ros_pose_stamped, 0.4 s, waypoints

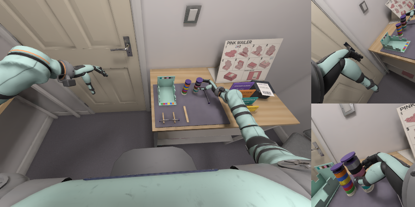R 555 -326 906, 28 87 -41, 96 -26 9, 29, tips 13 18 104, 20 61 105, 5 60 105. L 424 220 1098, 3 -19 -98, -93 36 -10, 81, tips 13 10 103, 18 -89 104, 3 -90 105. Base. Camera 93 -5 1433, 53 -3 -84, -6 -100 0
right_pose: {position: {x: 0.5551, y: -0.3259, z: 0.9057}, orientation: {x: -0.650, y: -0.530, z: -0.455, w: 0.299}}
right_gripper: {position: 0.0295}
right_thumb: {thumb_x: 0.0130, thumb_y: 0.0182, thumb_z: 0.1043}
right_index: {index_x: 0.0197, index_y: 0.0606, index_z: 0.1049}
right_middle: {middle_x: 0.0046, middle_y: 0.0601, middle_z: 0.1046}
left_pose: {position: {x: 0.4241, y: 0.2197, z: 1.0983}, orientation: {x: 0.559, y: -0.823, z: 0.087, w: 0.042}}
left_gripper: {position: 0.0806}
left_thumb: {thumb_x: 0.0128, thumb_y: 0.0103, thumb_z: 0.1033}
left_index: {index_x: 0.0178, index_y: -0.0890, index_z: 0.1043}
left_middle: {middle_x: 0.0034, middle_y: -0.0895, middle_z: 0.1053}
base: {forward: 0.0000, left: 0.0000, turn_left: 0.000}

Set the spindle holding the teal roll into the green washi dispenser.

right_pose: {position: {x: 0.5559, y: -0.3109, z: 0.9407}, orientation: {x: -0.601, y: -0.650, z: -0.405, w: 0.228}}
right_gripper: {position: 0.0147}
right_thumb: {thumb_x: 0.0149, thumb_y: 0.0444, thumb_z: 0.0963}
right_index: {index_x: 0.0182, index_y: 0.0455, index_z: 0.1019}
right_middle: {middle_x: 0.0048, middle_y: 0.0461, middle_z: 0.1007}
left_pose: {position: {x: 0.4241, y: 0.2201, z: 1.0983}, orientation: {x: 0.563, y: -0.821, z: 0.084, w: 0.041}}
base: {forward: 0.0002, left: 0.0002, turn_left: 0.000}
